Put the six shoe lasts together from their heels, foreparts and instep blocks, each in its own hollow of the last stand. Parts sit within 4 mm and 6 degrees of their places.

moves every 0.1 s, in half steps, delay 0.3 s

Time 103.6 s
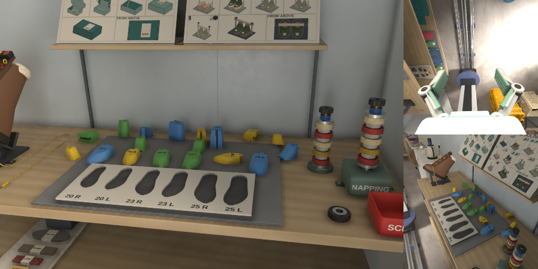C522 R417564334500600500482500402096e394512341

hold
B502500502
B506500505
B512500511
B519500517
B526499523
B532499528
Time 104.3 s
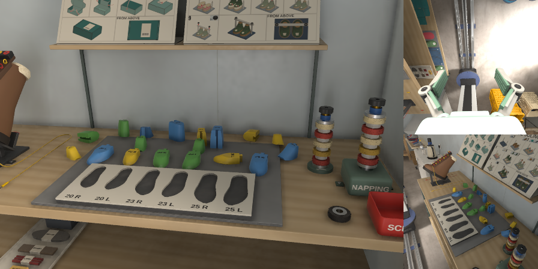C522 R419564336500600500483500401096e395512342

B537498533
B543497537
B549495542
B554493546
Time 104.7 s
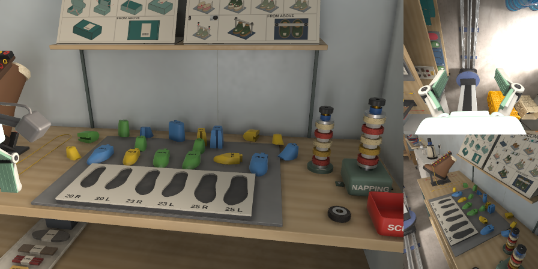C522 R434564347500600500491500400096e408512351

B558491549
B561488552
B564484555
B566481557
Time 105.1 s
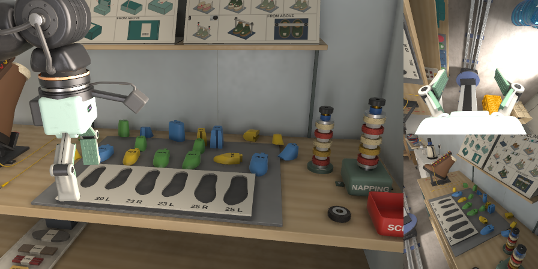C522 R459564369500600500504500400096e431512368

B568478558
B568474559
B568471560
B566469560
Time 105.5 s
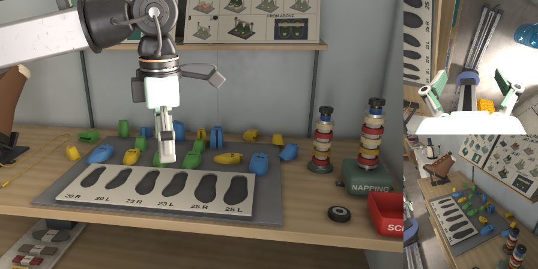C522 R487564396500600500520500402096e459512391

B563466559
B560464557
B557462556
B552462554
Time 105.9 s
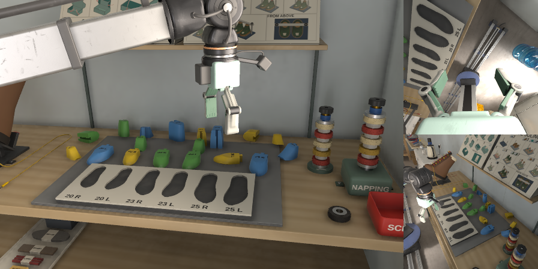C522 R512564426500600500537500407096e485512416

B547463551
B542464547
B537465544
B533468540
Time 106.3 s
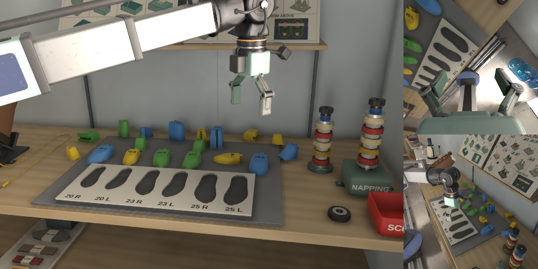C522 R528564450500600500552500415096e504512438

B528471535
B522474530
B518478525
B514483520
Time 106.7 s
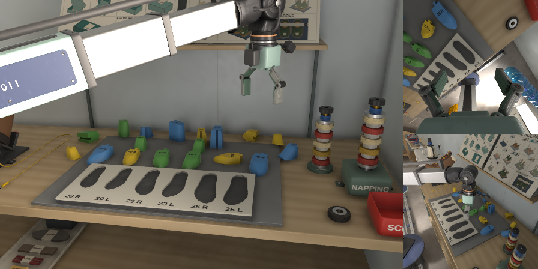C522 R537564469500600500563500422096e515512454

B510488514
B506493509
hold
hold
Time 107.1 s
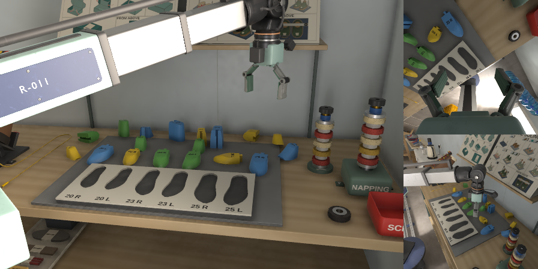C522 R540564478500600500568500427096e520512463

hold
R500504500
R500514500e500514500
R500530500e500530500
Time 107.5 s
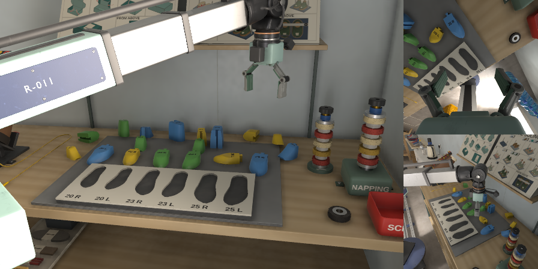C522 R540564479500600500569500427096e521512465

R500548500e500548500
R500562500e500562500
R500564500e500564500
R500564500e500564500
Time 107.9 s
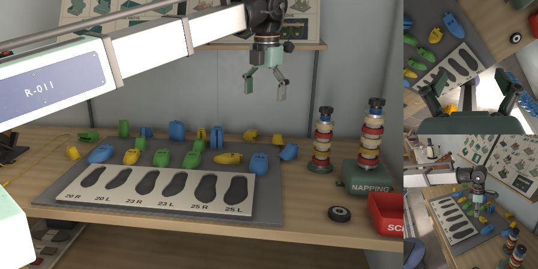C522 R540567479500600500569500427096e521514465

R500562500e500562500
R500560500e500560500
R500558500e500558500
R500556500e500556500
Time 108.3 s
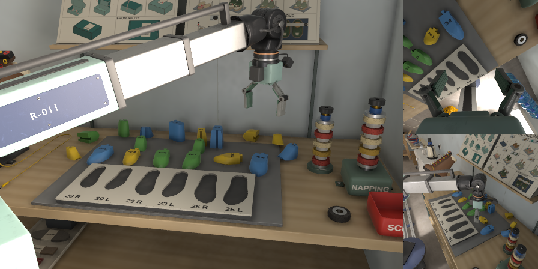C522 R541577479500600500569500427096e521524465

R500556500e500556500
R500554500e500554500
R500552500e500552500
R500546500e498546501
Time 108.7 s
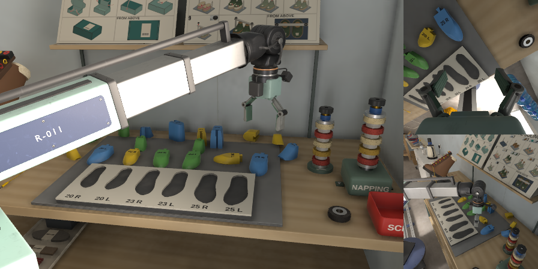C522 R540587479500600500569500427096e521533465

R500532500e500534500
hold
hold
hold
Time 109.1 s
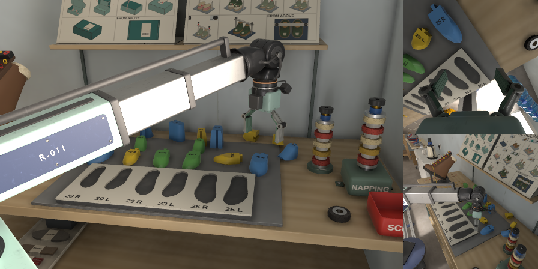C522 R540595479500600500569500427096e521542465

hold
R496514511500506500500
R489524526500514500500
R477538553500528500500
R465546577500540500470
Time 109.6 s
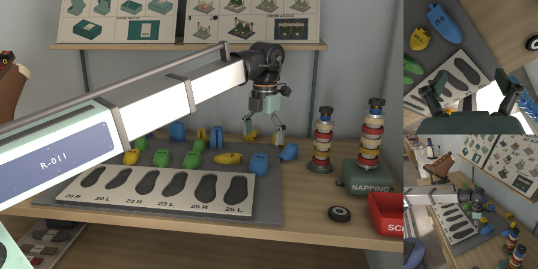C522 R540596479500600500569500427096e521544465

R455552597500552500500
R451558608500560500500
R449560614500562500500
R448562617500564500500
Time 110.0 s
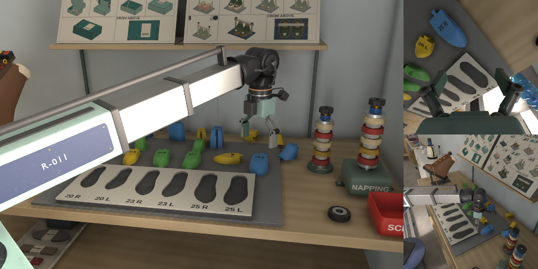C522 R537601486500600500559500419096e518548471

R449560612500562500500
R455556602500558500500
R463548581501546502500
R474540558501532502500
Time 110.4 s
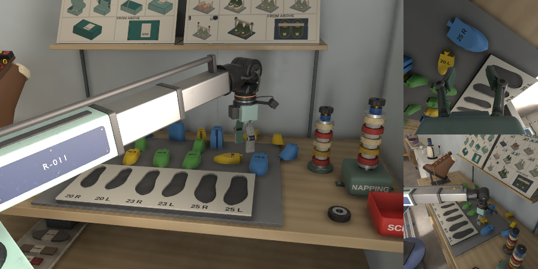C522 R529611504500600499529499404066e512556487

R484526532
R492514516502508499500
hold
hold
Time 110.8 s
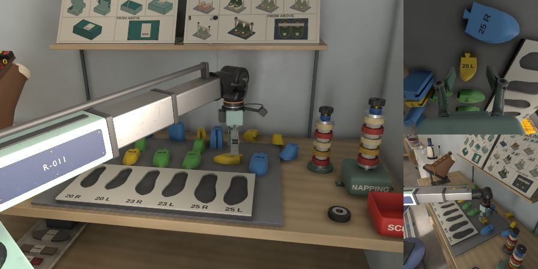C522 R523619518500600499501499400066e507564500

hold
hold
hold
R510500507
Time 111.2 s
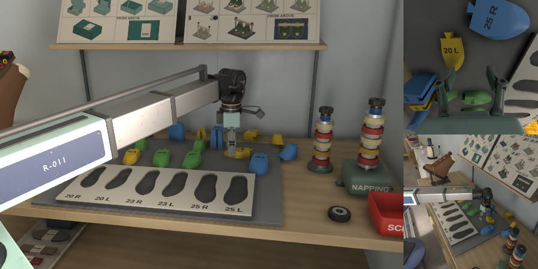C522 R522621520500600500498500400066e505565501

R521500517500502500500
R538500534
R551498547501504502500
R550498545
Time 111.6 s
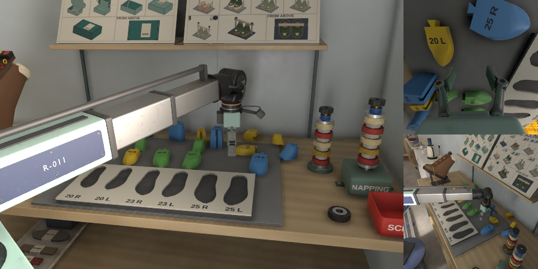C522 R522620521500600500498500400066e506565501

R542498536
R526500521500502500500
R513500510
hold
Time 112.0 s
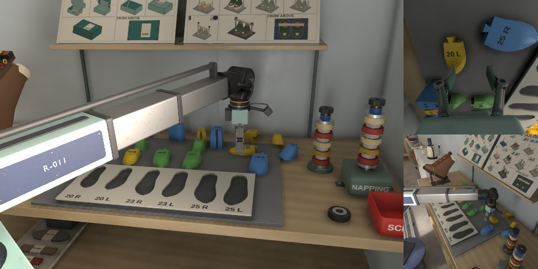C522 R530620527500600500496500400066e513565508

hold
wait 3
R508500511
R520500523
R529500531
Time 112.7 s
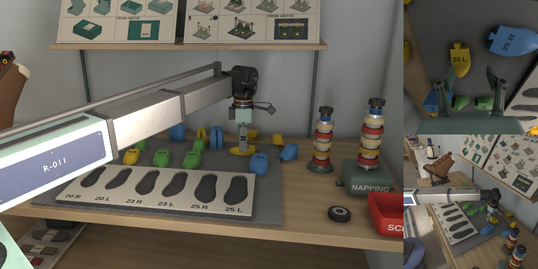C522 R532620529500600500495500400066e516565510

R530502533
R523510523
R512520513
R504526505
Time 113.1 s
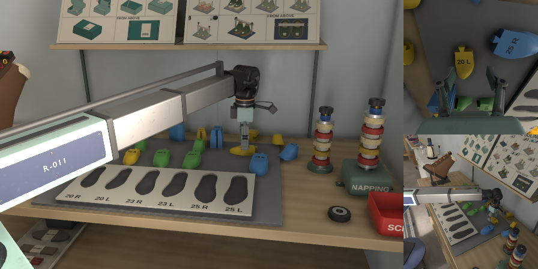C522 R534620532500600500495500400066e518565513

R501528502
R500526500
R500520500
hold
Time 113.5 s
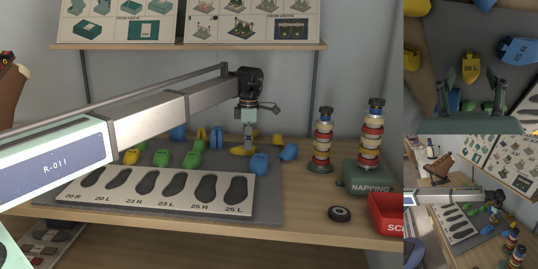C522 R537623535500600500495500400066e521567516

hold
R500502500
R500502500500500500467
hold
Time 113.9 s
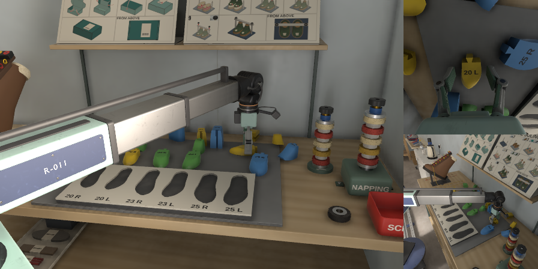C522 R537626535500600500495500400066e521570516

hold
hold
hold
hold
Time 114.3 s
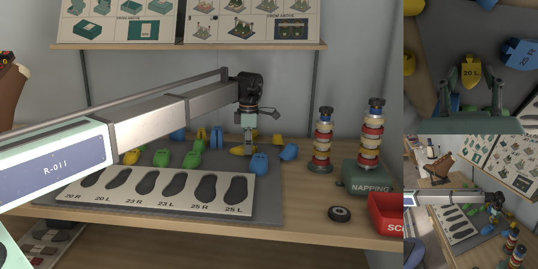C522 R537626535500600500495500400047e521570516

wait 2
R500492500
R497484500500498500500
R485476494500494500500
R468470484500486500500
R436466468500474500500
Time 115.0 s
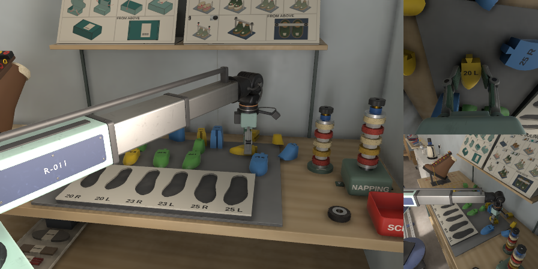C522 R537626535500600500495500400044e521570516

R404464453500460500500
R376466439500450500500
R360468431500444500500
R351476427498440501500
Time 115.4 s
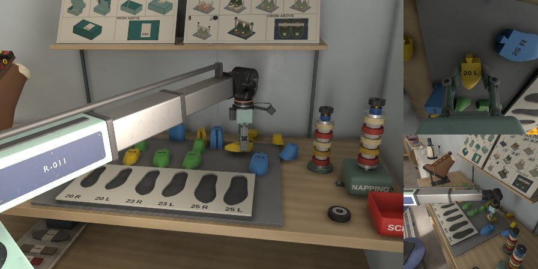C522 R531621532500600500505500400044e517566514

R350482425498438501500
R349488427500438503500
R350490425501438502500
R349496427501438502500
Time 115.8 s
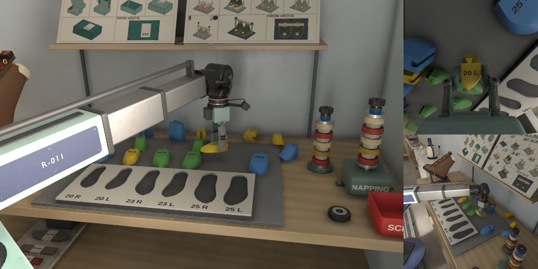C522 R509616521500600500535500406044e496562503

R350500425500438500500
R349504427500438500500
R350506425498438501500
R350508425498438501500
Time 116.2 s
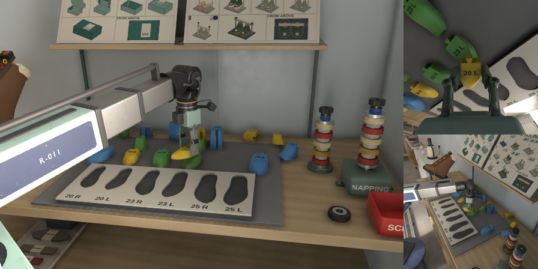C522 R484615509500600500565500424044e474561489

R350510425498440501500
R355512429501442502500
R366516433501446502500
R394520447501456502500
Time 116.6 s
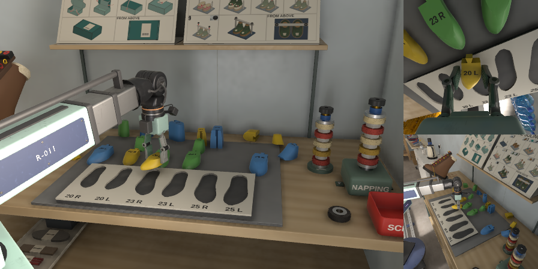C522 R460616496500600500587500451044e451562476

R427522463500468500500
R459516479
R481508492498492501500
hold
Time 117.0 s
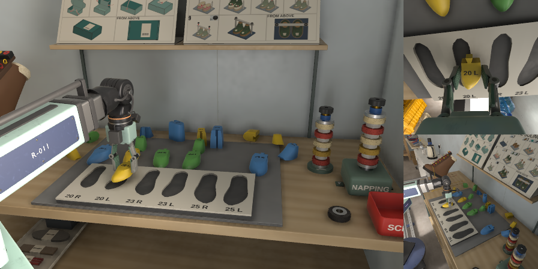C522 R440619486500600500598500478044e432564464

hold
R500500500
hold
hold
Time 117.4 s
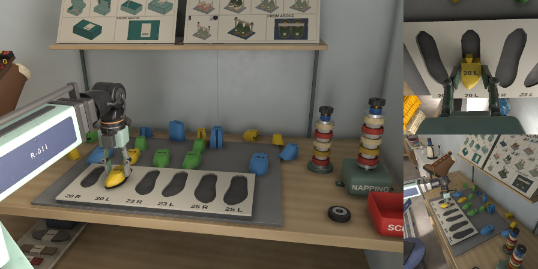C522 R436620484500600500599500484044e428566461

R500506500500502500500
R501514502
R501518502
R501516502501502502518
R501512502
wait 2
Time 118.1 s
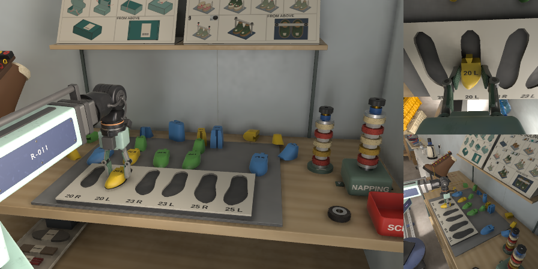C522 R436622484500600500599500483044e428567461

hold
hold
hold
hold
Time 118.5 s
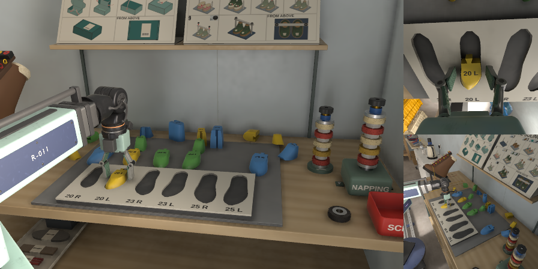C522 R436624484499600500598501482062e428568461

R501484502
R504468509
R520458530
R537458555499500498509
R557470585
R572482608
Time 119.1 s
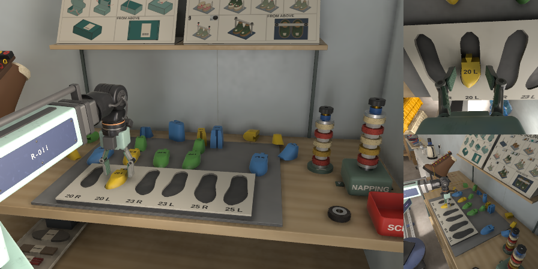C522 R437621485499600500598501482063e428567461

R583496623
R588506629
R586514626502500499500
R580518615
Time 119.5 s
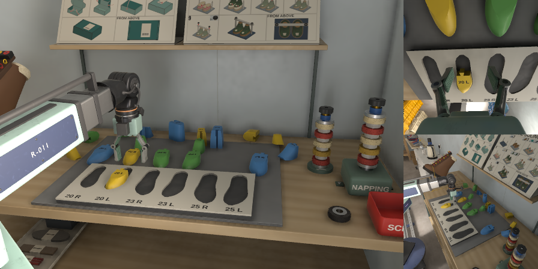C522 R446616499500600500598500482071e435562473

R563520590
R544518564
R525512536
hold
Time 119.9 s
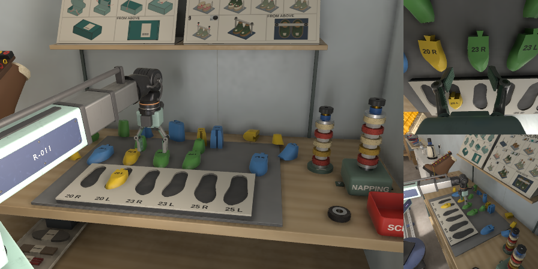C522 R459618519500600500598500482071e448563494

hold
hold
hold
hold
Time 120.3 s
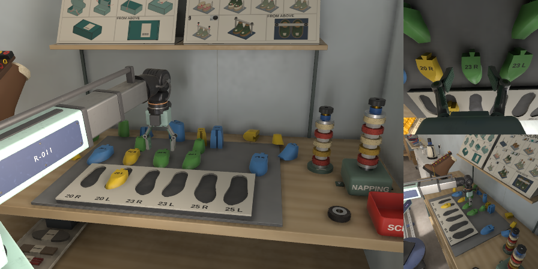C522 R463620525500600500598500482071e453565502

hold
R500512500
R502522499
R503532498
R503532498
R502526499
R501520502
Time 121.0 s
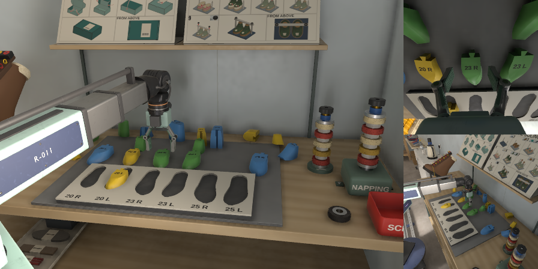C522 R463622525500600500598500482071e453566502

hold
R500506500
hold
R500500500500500500467
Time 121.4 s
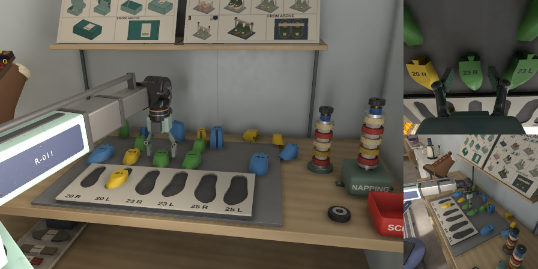C522 R464626525500600500598500482072e453570502

R500500500
hold
hold
R500502500
